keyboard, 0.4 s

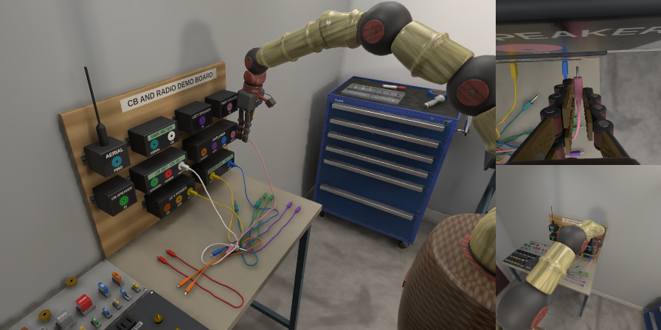R -11 520 1075, -15 98 10, 56 0 83, 10. Camera 743, 0 52 86, 100 -1 0

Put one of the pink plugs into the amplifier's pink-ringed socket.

> a1 x10
